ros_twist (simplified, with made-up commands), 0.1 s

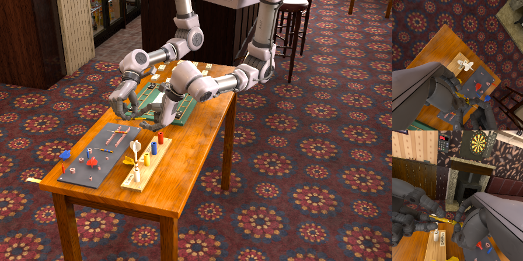R 430 -21 190, 15 46 -88, 98 4 19, 0, tips 16 37 108, 21 54 110, 5 45 63, -12 43 56, -28 40 51. L 411 25 209, 36 -85 -39, -3 -42 90, 18, tips 15 -31 124, 22 -64 125, 5 -64 125, -12 -41 60, -27 -38 56. Base. Camera 1217 1006 940, -63 -58 -52, -69 73 2

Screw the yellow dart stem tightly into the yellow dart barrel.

right_twist: {linear: {x: 0.000, y: 0.000, z: 0.000}, angular: {x: 0.00, y: 0.00, z: 0.00}}
right_gripper: {position: 0.000}
right_thumb: {thumb_x: 0.000, thumb_y: 0.000, thumb_z: 0.000}
right_index: {index_x: 0.000, index_y: 0.000, index_z: 0.000}
right_middle: {middle_x: 0.000, middle_y: 0.000, middle_z: 0.000}
right_ring: {ring_x: 0.000, ring_y: 0.000, ring_z: 0.000}
right_little: {little_x: 0.000, little_y: 0.000, little_z: 0.000}
left_twist: {linear: {x: 0.006, y: -0.001, z: -0.008}, angular: {x: -0.54, y: 1.27, z: 0.33}}
left_gripper: {position: 0.018}
left_thumb: {thumb_x: 0.000, thumb_y: 0.000, thumb_z: 0.000}
left_index: {index_x: 0.000, index_y: 0.000, index_z: 0.000}
left_middle: {middle_x: 0.000, middle_y: 0.000, middle_z: 0.000}
left_ring: {ring_x: 0.001, ring_y: 0.005, ring_z: 0.017}
left_little: {little_x: -0.005, little_y: 0.000, little_z: 0.014}
cmd_vel: {linear: {x: 0.000, y: 0.000}, angular: {z: 0.00}}
